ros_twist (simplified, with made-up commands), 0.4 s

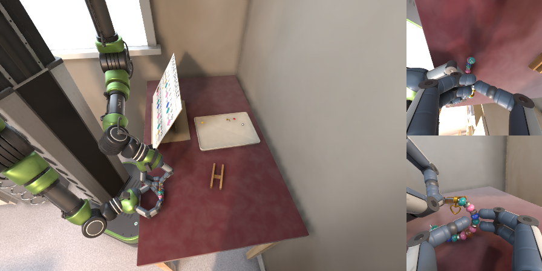R 406 -103 39, 91 40 -3, 40 -91 -4, 14, tips 0 -16 129, 12 15 131, -12 15 130. L 380 -58 73, 29 -15 -95, 85 50 18, 0, tips 0 9 129, 12 -6 129, -12 -10 131. Base. Camera 625 -303 732, -20 61 -77, 94 35 2

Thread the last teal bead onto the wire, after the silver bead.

right_twist: {linear: {x: 0.000, y: 0.000, z: 0.000}, angular: {x: 0.00, y: 0.00, z: 0.00}}
right_gripper: {position: 0.001}
right_thumb: {thumb_x: 0.000, thumb_y: 0.018, thumb_z: 0.000}
right_index: {index_x: 0.000, index_y: -0.006, index_z: 0.000}
right_middle: {middle_x: 0.000, middle_y: -0.016, middle_z: 0.000}
left_twist: {linear: {x: 0.000, y: 0.000, z: 0.000}, angular: {x: 0.00, y: 0.00, z: 0.00}}
left_gripper: {position: 0.000}
left_thumb: {thumb_x: 0.000, thumb_y: 0.000, thumb_z: 0.000}
left_index: {index_x: 0.000, index_y: 0.000, index_z: 0.000}
left_middle: {middle_x: 0.000, middle_y: 0.000, middle_z: 0.000}
cmd_vel: {linear: {x: 0.000, y: 0.000}, angular: {z: 0.000}}
